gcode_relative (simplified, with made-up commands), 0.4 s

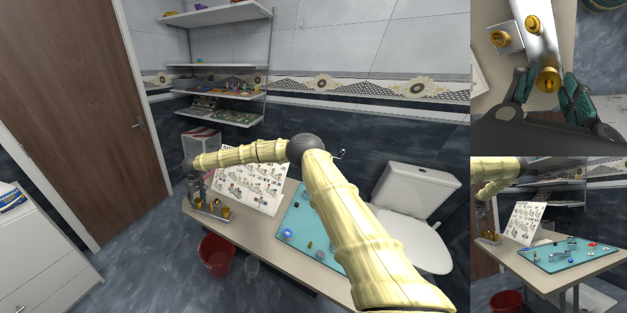R 746 201 67, 0 1 -100, -62 78 1, 50. Base. Camera 141 0 701, 86 0 -51, 0 -100 0

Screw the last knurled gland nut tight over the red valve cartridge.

G91 G1 X0.0 Y-0.4 Z-0.3 A0.0 B0.0 C-1.0 S30.7
